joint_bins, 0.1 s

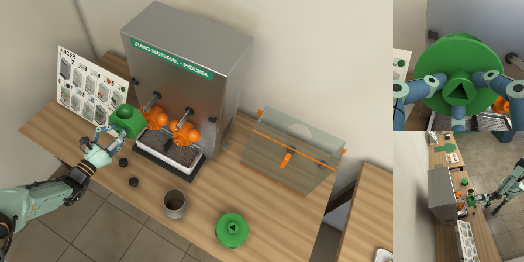R joints -3 23 119 31 -66 95, 621 -83 307, 91 -42 0, -39 -86 -33, 33, tips 0 -24 146, 22 12 146, -21 12 145. Torso joints 198. Base. Camera 155 -387 1095, 53 4 -84, 10 -99 2

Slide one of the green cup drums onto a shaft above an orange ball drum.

128 128 128 128 128 128 32 128 128 128 128 128 128 128 128 128 128 127 124 128
